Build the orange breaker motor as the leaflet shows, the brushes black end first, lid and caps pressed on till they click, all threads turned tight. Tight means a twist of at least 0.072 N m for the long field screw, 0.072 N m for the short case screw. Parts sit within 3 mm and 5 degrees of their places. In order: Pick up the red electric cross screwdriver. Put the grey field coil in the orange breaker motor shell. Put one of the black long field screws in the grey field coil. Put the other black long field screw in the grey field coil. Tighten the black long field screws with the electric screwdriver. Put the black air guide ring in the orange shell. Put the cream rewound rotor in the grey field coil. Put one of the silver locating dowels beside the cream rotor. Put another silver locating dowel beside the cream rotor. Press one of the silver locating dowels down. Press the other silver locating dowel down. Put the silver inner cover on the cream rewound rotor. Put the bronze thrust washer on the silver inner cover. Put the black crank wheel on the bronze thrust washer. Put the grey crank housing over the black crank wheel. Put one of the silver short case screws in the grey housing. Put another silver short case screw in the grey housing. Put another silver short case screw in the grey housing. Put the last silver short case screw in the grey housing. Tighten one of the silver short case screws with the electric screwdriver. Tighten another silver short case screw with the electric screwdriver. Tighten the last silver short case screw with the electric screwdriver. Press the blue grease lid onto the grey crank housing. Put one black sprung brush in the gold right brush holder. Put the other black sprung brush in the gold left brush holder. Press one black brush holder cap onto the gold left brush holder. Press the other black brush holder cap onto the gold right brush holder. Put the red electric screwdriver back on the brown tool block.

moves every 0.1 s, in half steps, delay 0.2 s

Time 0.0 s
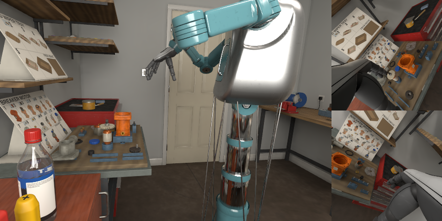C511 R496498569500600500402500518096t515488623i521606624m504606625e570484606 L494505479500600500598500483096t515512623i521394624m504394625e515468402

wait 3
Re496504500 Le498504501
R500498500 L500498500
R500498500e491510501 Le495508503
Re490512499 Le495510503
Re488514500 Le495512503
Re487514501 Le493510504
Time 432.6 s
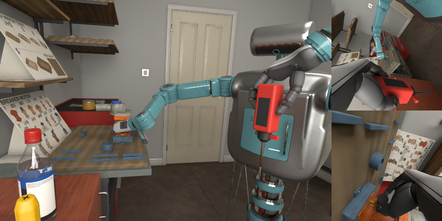C511 R446575493486542590401500485011t515529625i515566626m507544569e504527515 L558516362463591483548504412036t516479624i521428625m505429626e646506340

R497518518
R497508521
R498502515
hold
R500500500
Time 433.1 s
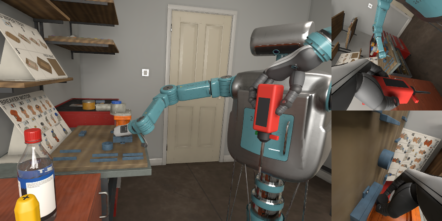C511 R445579497486542590401499485011t516529625i515566626m507544568e505528517 L558516362463591483548503412036t516479624i521428625m505429626e646506340

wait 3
R501500502
R500500504
hold
R500498504
R500498504
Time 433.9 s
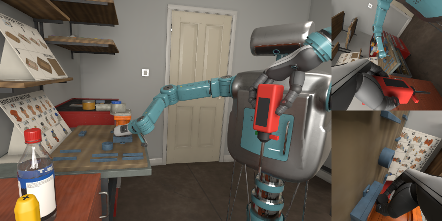C511 R445580498486542590401499485011t516529625i515566626m507544568e505528518 L558516362463591483548503412036t516479624i521428625m505429626e646506340

R499500506
hold
hold
hold
R499500503
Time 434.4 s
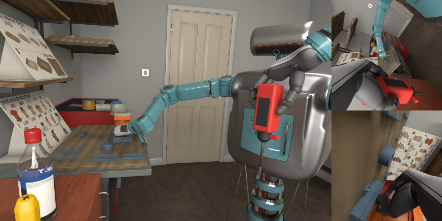C511 R445579499486542590401499485011t516529625i515566626m507544568e505528519 L558516362463591483548503412036t516479624i521428625m505429626e646506340

R500500507
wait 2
Rt500505499i501495499
Rt500502500i500498500
Rt500499500i500501500
Rt500499500i500501500
Rt500498500i500502500
Rt500497500i500502500
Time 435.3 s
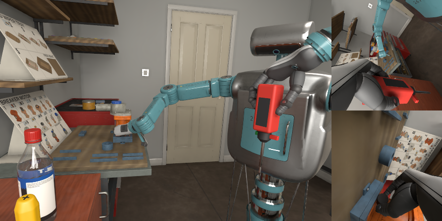C511 R445579499486542589401499485013t516528625i515567626m507544568e505528519 L558516362463591483548504412036t516479624i521428625m505429626e646506340

Rt500494499i500505499m500500501
Rt500494499i500506499m500500502
Ri500504499m500499503
Rt499498500i500501500m500499504
Rm500500504
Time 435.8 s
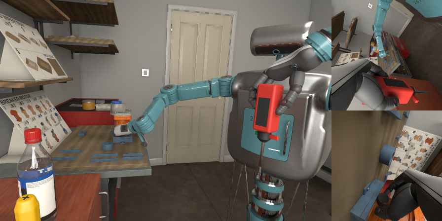C511 R445580500486542590401500485022t516521625i515573625m507544570e505528519 L558516362463591483548503412036t516479624i521428625m505429626e646506340

Rt499501500
hold
hold
R501500497e498492497
R504500483
R505498471
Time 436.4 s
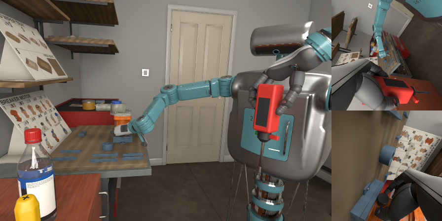C511 R445580499486542590401500485021t515521625i515572626m507544574e505527519 L558516362463591483548503412036t516479624i521428625m505429626e646506340

R502500477
R502500492
R500500500
hold
Rt500504500i500496500
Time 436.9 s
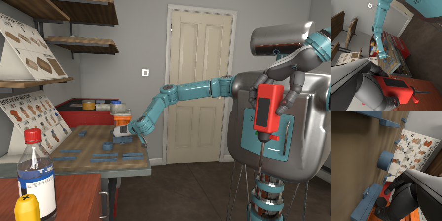C511 R446579495486542590401500485021t515522625i515572626m507544574e504528516 L558516362463591483548503412036t516479624i521428625m505429626e646506340

Rt500506500i500494500
Ri500494500
Rt500505500i500494500
Rt500505500i500494500
Rt500505500i500494500
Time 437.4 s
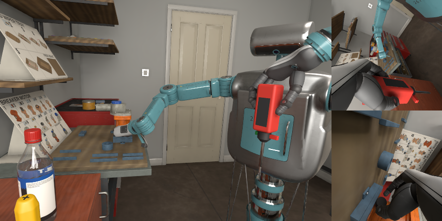C511 R445579495486542590401500485013t515527625i515567626m507544574e504528516 L558516362463591483548503412036t516479624i521428625m505429626e646506340

Rt500505500i501494500
Rt500505500i501494500
Rt500505500i501494500
Rt500505500i500498500
Rt500505500i500499499 Lt501473492
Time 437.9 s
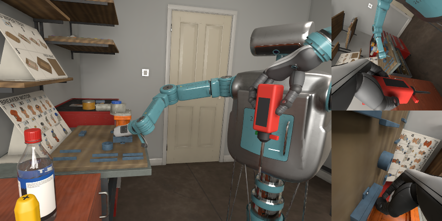C511 R445579495486542590401499485003t515534625i516559626m507544574e504528516 L558516362463591483548503412036t516479624i521428625m505429626e646506340

Rt500502500i500497499
Rt500506497i501490497m500500499
Rt501507497i502488497m500500497
Rt501508497i502488497
Ri502488496m500500497
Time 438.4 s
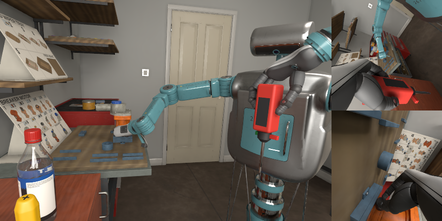C511 R445579495486542589401499484000t515538624i516558626m507544574e504528515 L558516362463591483548503412036t515479624i521428625m505428626e646506340

Rt500504499i502489496m500500497
Rt500505498i502488495m500500497
Rt500506498i502487495m500500497
Ri502486495m500500497
R501500502500500500500t501507497i503486494m500500497
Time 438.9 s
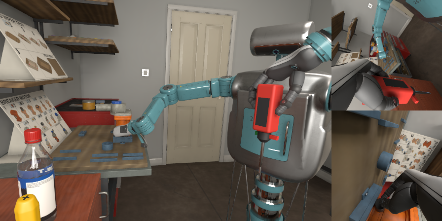C511 R445579495485542589401499484000t516544622i516555626m507544569e504528515 L558516362463591483548503412036t515479624i521428625m505428626e646506340

Rt501507497i503484494m500500497
Rt501508497m500500497
R503500501t501507497i502485494m500501498
Ri502486494m500501498
R504500502t500501499i501491497m500501497
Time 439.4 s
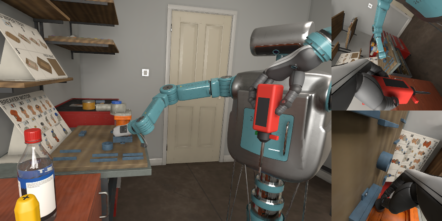C511 R445579495485542589401499484000t516544622i517554626m507544564e504528515 L558516362463591483548503412036t515479624i521428625m505428626e646506340

R504502507t499494501i499498499m500501498
R505504511i499498499m500500501
R504504514t499497501i500497499m500499504
R502502518t500505498i502490496
R500500523t501510496i503483493
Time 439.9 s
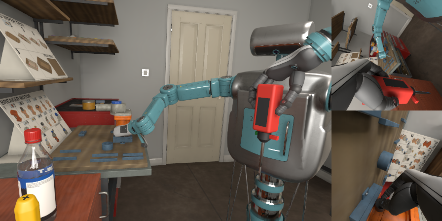C511 R445580495485543589401499484000t515541622i516556626m507545563e505528516 L558516362463591483548504412036t515479624i521428625m505428626e646506340

R499502529m500500499
R499502533502504499500
R500502535t500506498m500501498
Ri502484494m500501498
R502504534
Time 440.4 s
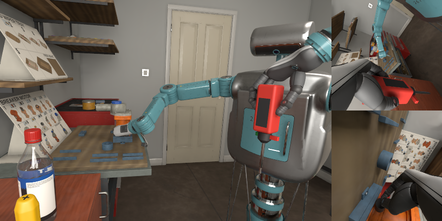C511 R445579496484543589402499482000t517546621i517555625m507544564e505527518 L558516361463591484548504412036t515479624i521428625m505428626e646506340

hold
hold
R503504538
R500504542
R501504547
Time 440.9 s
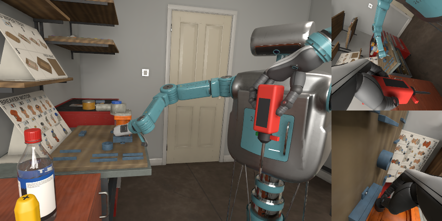C511 R445579496484543589402499482000t517546621i517555626m507545563e505527519 L558516361463591484548504412036t515479624i521428625m505428626e646506340

R500504549t500506498
R500504549 Lt503473492
hold
hold
R503504528
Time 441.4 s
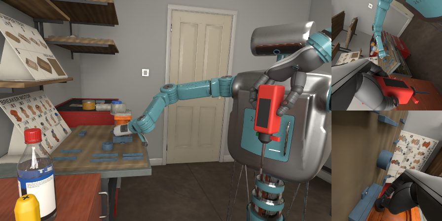C511 R445579496483544588402499481000t517546621i517555626m507545563e505527519 L558516361463591484548504412036t515479624i521428625m505428626e646506340

R507504507
R509504485
R513504468
R512502469
hold
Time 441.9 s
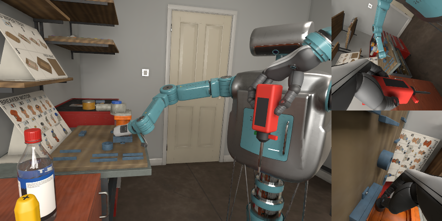C511 R445580495486542589401500485000t516546621i516555626m507545563e505529514 L557516362463591483547503412036t516479624i521428625m505428626e646506340

R499500498t499492503i499500500m500499502
Rt499496503i500497500m499498512
hold
Rt500502501
R507496503496486493500t500503499i501495498m500501502
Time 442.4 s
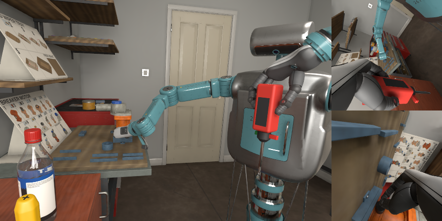C511 R446580491486542590401500485000t515540624i516554626m506543569e504529512 L558516362463591483548503412036t516479624i521428625m505428626e646506340

R517490508492464486500t501510497i502488496m500500498
R525486513488452481500t500507497i501491497m500500497
R526484515489450479500t500504499i501495499m500500497
R525484513489450479500m500500497
R525486513487450480500i501497499m500500497
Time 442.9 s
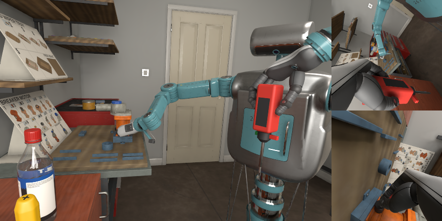C511 R449578492468550581409508459000t515540624i517551625m506543572e507524531 L558516362463591483548504412036t516479624i521428625m505428626e646506340

R523486514487450480500
R523486514486450478500
R523484514486450478500t500504498
R521486515489450479500
R519486516489448479500
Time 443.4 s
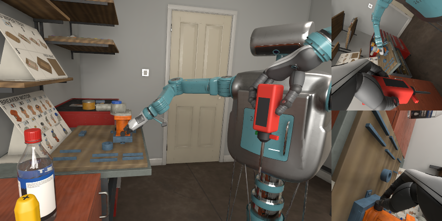C511 R455575495447566554440516422000t515541625i517552626m506543569e521517555 L558516362463591483548504412036t516479624i521428625m505428626e646506340

R519486516487448480500t500503499
R517486516486450478500
R517486516486450478500
R514486515487450480500e519500516
R514486515489450479500i500497499e509506506
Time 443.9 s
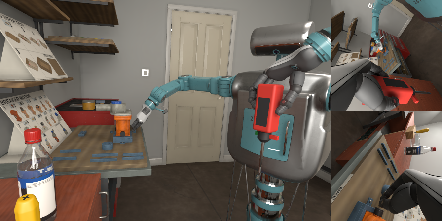C511 R460571497444581520486514402000t515540624i517551626m506543569e533512567 L558516362463591483548504412036t516479624i521428625m505428626e646506340

R517486513489448479500
R518486510487448480500
R513488506489462486500
hold
Ri501497499
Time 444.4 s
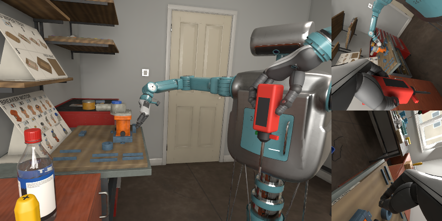C511 R465568500458590488532502405000t515540624i517552626m506543569e532514566 L558516362463591483548504412036t516479624i521428625m505428626e646506340

hold
hold
B500494495
B499481484
B497466472
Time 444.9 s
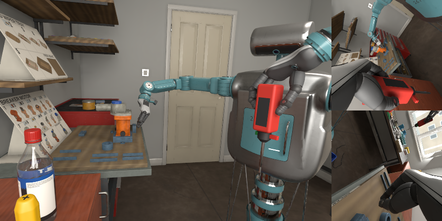C511 R465567501460591486535500406000t515540624i517552626m506543569e532514567 L557516362463591484547504412036t516479624i521428625m505428626e645506340

B496454463
B496449458
B496451460
B497460467
Rt500503499 B498474478
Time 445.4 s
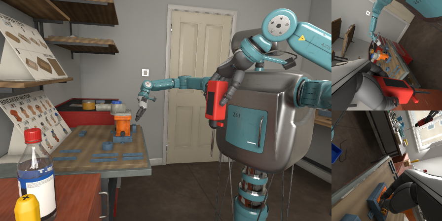C511 R457568544459591491521500402000t515540624i517552626m506543569e533514600 L529516394461591489535503406036t516479624i521428625m505428626e613506359

B499490491
hold
hold
hold
hold
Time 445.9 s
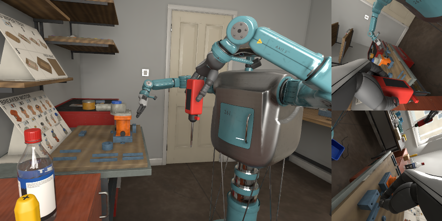C511 R457567555458591493518500402000t515540624i517552626m506543569e534514609 L523516403460591490531504405036t516479624i521428625m505428626e605506366

hold
hold
R469512500t500502499i500497499
R436526502t500496500i500504501m500500501
R414536501t500485500i499516501m500500504
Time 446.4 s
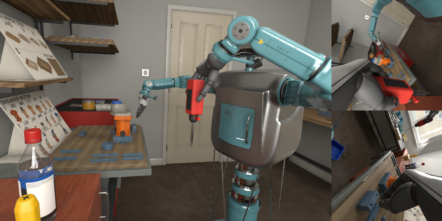C511 R454568556458591493517500402000t515540624i517552626m506543569e532514608 L523516403460591490531504405036t516479624i521428625m505428626e605506366

R411538501t500479500i498523500m500500505
R417534499t500481500i498520499
R427530500t500489500m500500502
R440524502
R454518502t500499500
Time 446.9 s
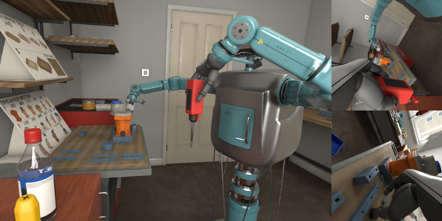C511 R432577556459591492518499402024t515519624i515574626m506543574e512517592 L522516403460591490531503405036t516479624i521428625m505428626e605506366

R475510501
R491502501t500501500
Ri500499500
R500500500
hold
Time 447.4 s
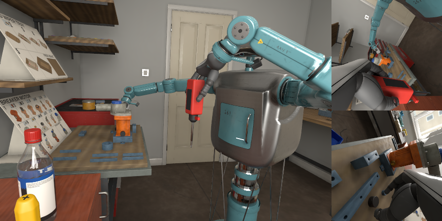C511 R426580556458591492518500402025t515519624i515575625m506543574e507520585 L522516403460591490531503405036t516479624i521428625m505428626e605506366

Ri500499500
R500500500
R501500497
hold
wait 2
R494520499
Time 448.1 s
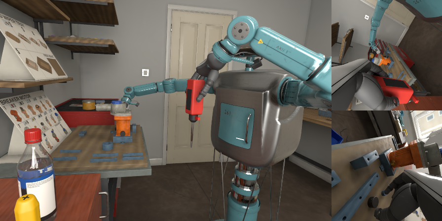C511 R426580556458591493517500402025t515519624i515574625m506543574e507520585 L522516403460591490531503405036t516479624i521428625m505428626e605506366

R491538496
R490542495500498500500
R492532498
R497518499
hold
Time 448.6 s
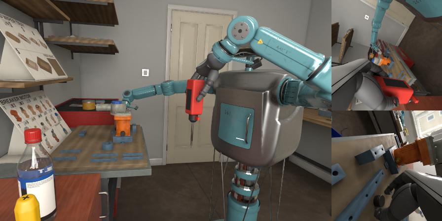C511 R424588555458591492518500402025t515519624i515574625m506543574e504524579 L522516403460591490531503405036t516479624i521428625m505428626e605506366

hold
hold
Rt500505500i500494500
Rt500511500i500489500
Rt500511500i500488500
Rt500511500
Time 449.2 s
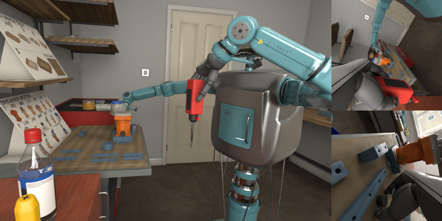C511 R424588555458591492518500402018t515523624i515570626m506543574e504525579 L522516403460591490531503405036t516479624i521428625m505428626e605506366

Rt500499500i500498499
Rt501502499i501495498m500500499
Rm500500497
Rt500506499i500494499
Rt500506499m500500497
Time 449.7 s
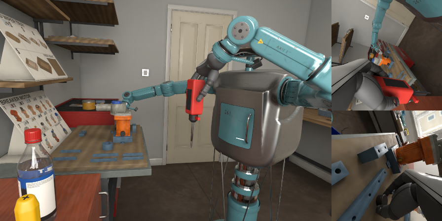C511 R424588555458591492518500402013t515526624i516564625m506543573e504525579 L522516403460591490531503405036t516479624i521428625m505428626e605506366

hold
R500494500t500505499i501495499m500500497
R500484500
R501472497499508491500
R504464491499524475500
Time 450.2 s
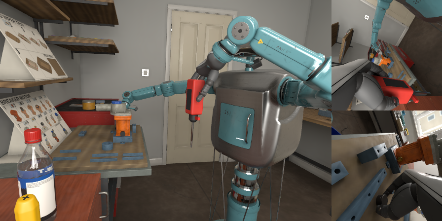C511 R424587555458591492518500402012t515527624i515564626m506543569e504524580 L522516403460591490531503405036t516479624i521428625m505428626e605506366

R506462487498536463500
R506464487497538462500
R506466487497538462500
R506468487495538461500
R506474487490538461500
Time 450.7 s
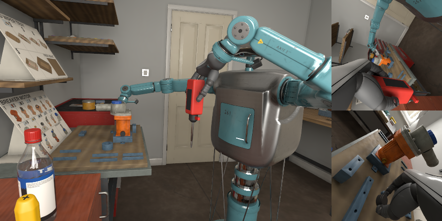C511 R426578552486599499489497401012t515527624i515565626m506543568e502519577 L522516403460591490531503405036t516479624i521428625m505428626e605506366

R507482489487538463500 Lt504473492
R507490489483538466500
R508494490481538465500
R506498491479538466500
R507500493477536467500
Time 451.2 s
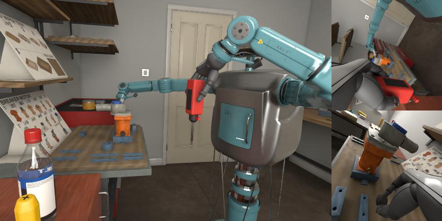C511 R430573549517597485454495412012t515527624i515565626m506543568e499520570 L522516403460591490531503405036t517479624i521428625m505429626e605506366

R510504494477536467500
R511504491477538470500
R512504493473538472500e532522563
R513502494472538473500e537528560
R510504494469538477500e542526561
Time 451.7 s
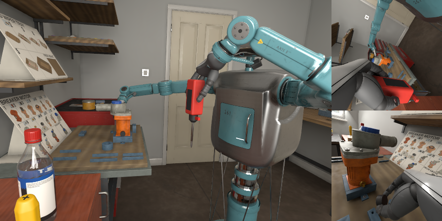C511 R433573545534583456425496434012t515527624i515565626m506543568e502524575 L522516403460591490531504405036t517479624i521428625m505429626e605506366

R512504493467538481500e546522563 Lt501473492
R515504493465538482500e550520561
R515504493463538483500e553514555
R516510488467536485500e543510546
R515518482474530488500e539520532
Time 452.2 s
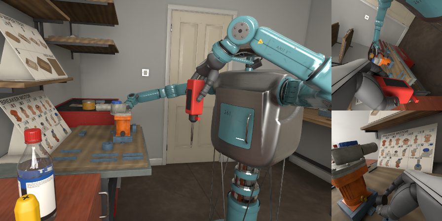C511 R436573542527558423406497465012t515527624i515565626m506543568e514530591 L522516403460591490531504405036t516479624i521428625m505429626e605506366

R514522477478524490500e534534521
R513528475485514495500e526538508
R509530473494506499500e510536496
R503522479
hold
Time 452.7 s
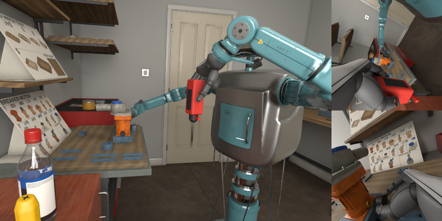C511 R439579535515542411401499483012t515527624i515565626m506543568e521537596 L522516403460591490531504405036t516479624i521428625m505429626e605506366

hold
hold
R504498488
R507498477e504510500
R506500475e506514499
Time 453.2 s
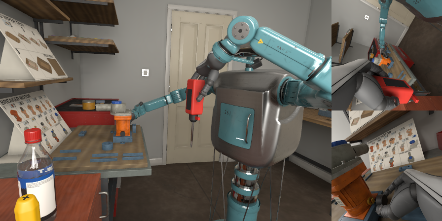C511 R439580533515542411401499483012t515527624i515565626m506543568e521538595 L522516403460591490531503405036t516479624i521428625m505429626e605506366

R506500480e503510498
R502500487
hold
R500500500
hold
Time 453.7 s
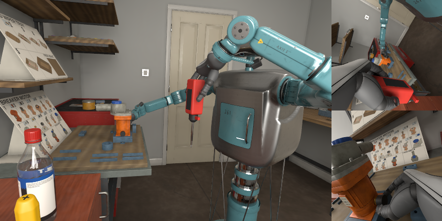C511 R440580528515542411401499483012t515527624i515565626m506543568e522540595 L522516403460591490531503405036t516479624i521428625m505429626e605506366

hold
R500500500
R501500497
R500500496e501510497
R501500494e503512498
Re503510498
R502500496
R501500497
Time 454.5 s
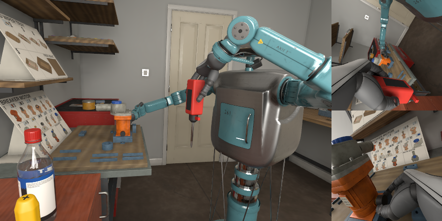C511 R440580528515543411401499483012t515527624i515565626m506543568e523542594 L522516403460591490531503405036t516479624i521428625m505429626e605506366

Lt501473492
hold
hold
R502500496
R503500493
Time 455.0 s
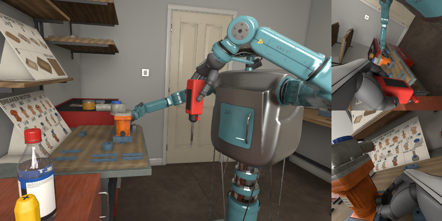C511 R440580527515542411401499483012t515527624i515565626m506543568e523542594 L522516403460591490531503405036t516479624i521428625m505428626e605506366

R501500494
Re501508497
hold
R502500499
Rt500503499i500496499
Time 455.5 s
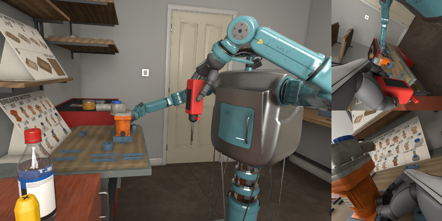C511 R440580526515543411401499483012t515527624i515565626m506543568e523543594 L522516403460591490531503405036t515479624i521428625m505428626e605506366

Rt500501500i500499500
Rt500499500i500501500
Rt500498500i500501500
Rt500498500i500502500
Rt500497500i500502500
Rt500495500i500506500m500500501
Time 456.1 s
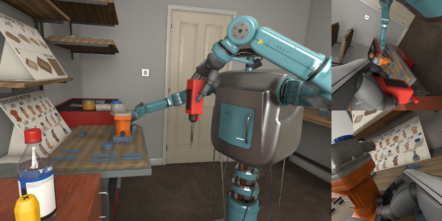C511 R440580526515542411401499483015t514525624i515567626m506543568e523543594 L522516403460591490531503405036t515479624i521428625m505428626e605506366

Rt500497500m500500502
Rt501498500i500503499m500499503
Rm500499503
Rm500500504
Rm500501503
hold
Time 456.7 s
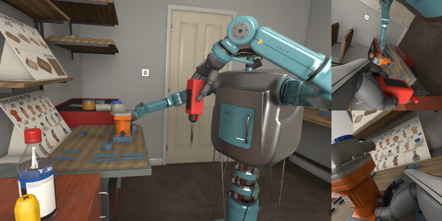C511 R440580526515542411401499483020t515522624i515572625m506542571e523543594 L522516403460591490531503405036t515479624i521428625m505428626e605506366

hold
R500500504
R497500521
R493500535e506510499
R495500526
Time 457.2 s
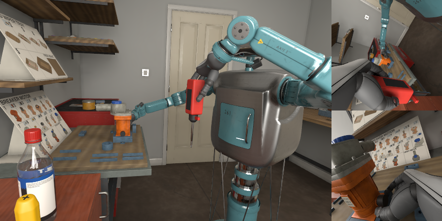C511 R440580528515542411401499483021t515522624i515572625m506543574e523543594 L522516403460591490531504405036t515479624i521428625m505428626e605506366

hold
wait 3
Rt500503500i500499500
Rt500505500i500496500
hold
Rt500504500i500496500
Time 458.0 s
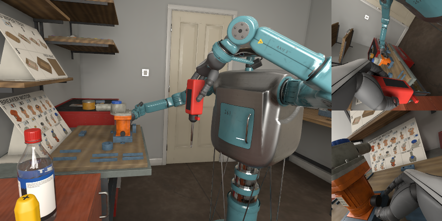C511 R439580531515542411401499483020t515523624i515572625m506543574e524545594 L522516403460591490531503405036t515479624i521428625m505428626e605506366

Rt500504500i500496500
Rt500504500i500496500
Rt500504500i500496500
Rt500504500i500496500
Rt500504500i500496500
